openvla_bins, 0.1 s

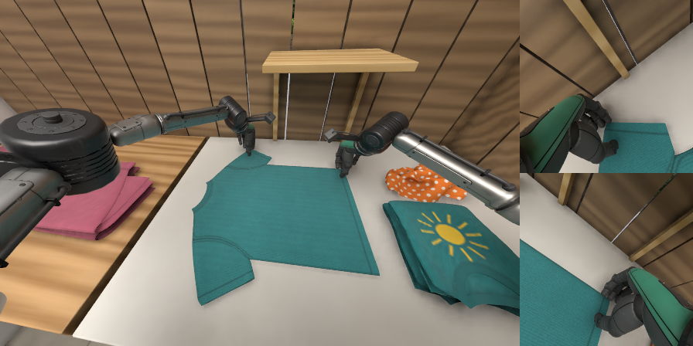R 267 -11 568, 3 75 66, 14 -65 74, 30, tips 15 24 124, 21 69 125, 4 70 125, -12 70 122, -27 72 109. L -38 -92 677, 4 75 66, -14 66 -74, 30, tips 15 -25 125, 21 -69 125, 4 -69 125, -12 -70 122, -27 -72 109. Base. Camera 1193, -4 -75 -66

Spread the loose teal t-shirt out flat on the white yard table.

128 129 128 128 128 128 80 128 128 128 128 128 128 128 128 128 128 128 128 128 128 128 128 128 128 128 128 128 79 128 128 128 128 128 128 128 128 128 128 128 128 128 128 128 128 128 128
